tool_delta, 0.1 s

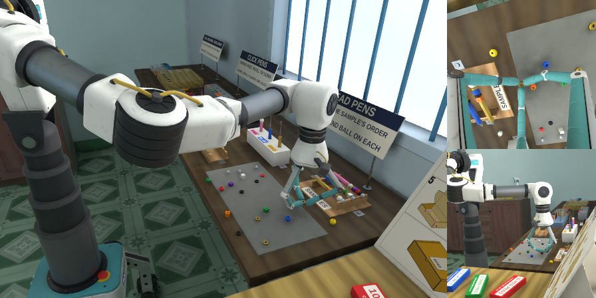R 200 508 638, 1 100 0, -93 1 38, 10, tips 0 -12 168, 9 5 167, -10 6 167. Base. Camera 506, 0 46 89, 100 0 0

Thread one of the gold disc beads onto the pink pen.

R461538494500500505498t500501499i499500500m501500500 B500500500
